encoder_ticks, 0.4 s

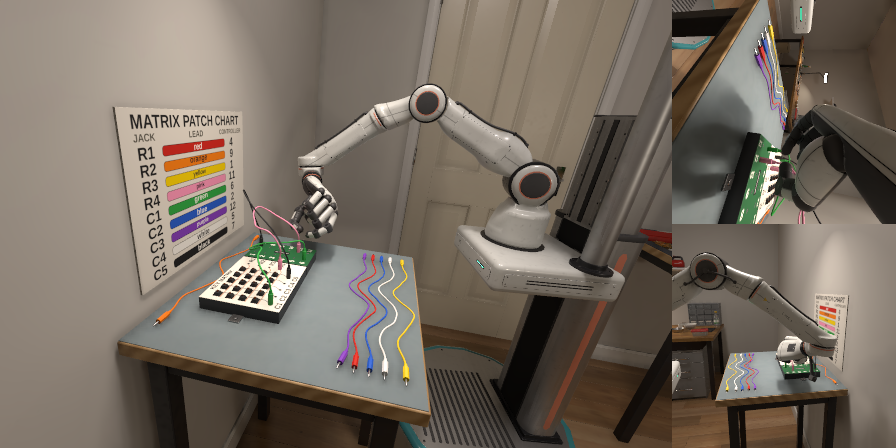R joints 16 54 75 -87 -115 20, 680 62 79, 42 70 -58, -82 56 8, 3, tips 19 49 153, 26 83 157, 9 63 91, -14 60 80, -31 59 73. Torso joints 516. Base. Camera 587 861 413, 0 -94 -34, -100 -3 9
2233,2658,2896,1055,744,2275,3,19,49,153,26,83,157,9,63,91,-14,60,80,-31,59,73,516,0,0,2048

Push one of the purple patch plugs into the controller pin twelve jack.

2234,2565,2880,936,669,2503,40,19,23,173,21,112,175,9,62,104,-14,57,90,-31,57,80,516,0,0,2048
